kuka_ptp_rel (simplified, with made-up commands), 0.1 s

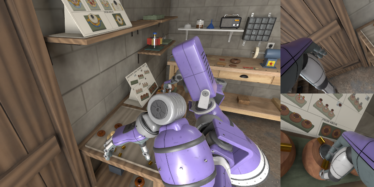R joints 137 126 -95 123 64 -71 39, 298 -564 939, 2 0 -100, 76 -65 1, 17, tips 15 24 124, 15 70 125, 7 43 73, -10 40 65. L joints 144 80 -53 114 97 -112 35, 370 350 1202, 0 0 -100, -100 0 0, 96, tips 15 12 123, 21 -106 124, 4 -106 125, -13 -107 122. Torso joints 360. Base. Camera 258 654 1592, 20 -85 -49, -98 -22 -2

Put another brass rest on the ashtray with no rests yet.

R: PTP_REL {A1 0.57, A2 -0.39, A3 1.52, A4 -0.03, A5 0.94, A6 -1.78, A7 -0.44}
R: GRIP(16.9)
R: SET_ring({ring_x 0.0, ring_y -0.3, ring_z 1.0})
L: PTP_REL {A1 0.14, A2 -0.13, A3 0.06, A4 -0.14, A5 0.00, A6 -0.17, A7 -0.01}
SET_torso({t1 -0.9})
